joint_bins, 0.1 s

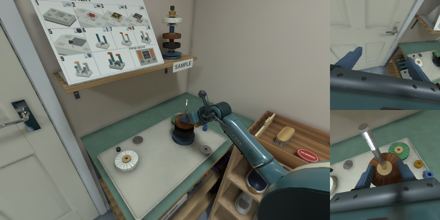R joints 16 40 1 100 -137 61 -1, 581 -395 144, 80 9 -59, 12 -99 0, 60. L joints 151 -11 98 128 91 92 -118, 355 430 428, 86 -16 -48, -16 -99 5, 110. Torso joints 402. Base. Head -27 32. Camera 110 -40 551, 76 -38 -53, -45 -89 0

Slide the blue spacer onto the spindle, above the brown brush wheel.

123 132 134 128 130 128 129 112 128 128 128 128 128 128 128 255 128 128 128 128 128 128
